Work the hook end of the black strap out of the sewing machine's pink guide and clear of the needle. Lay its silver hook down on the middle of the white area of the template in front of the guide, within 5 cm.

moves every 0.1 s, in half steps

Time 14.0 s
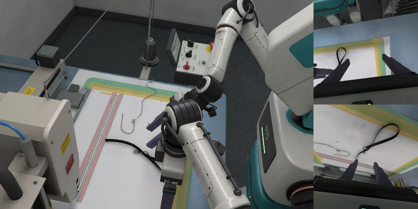C543 R509691414441581499502500400062e575608480 L522673356500600500483500402128e553618288

hold
hold
hold
hold
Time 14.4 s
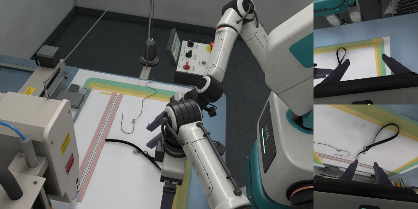C543 R509691414441581499502500400062e575608480 L522673356500600500482500402128e553618288

done
